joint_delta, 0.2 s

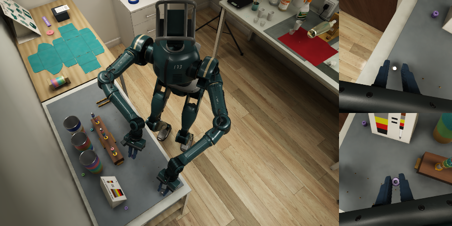R joints 96 8 -106 77 -111 66 76, 594 14 113, 51 1 -86, 3 -100 0, 16. L joints 85 36 -100 64 -97 48 17, 680 243 60, 48 -14 -86, -26 -96 1, 26. Torso joints 359. Base. Camera 921 413 1287, -48 -24 -84, -44 90 -1

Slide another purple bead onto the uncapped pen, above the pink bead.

R534553510554512553554484
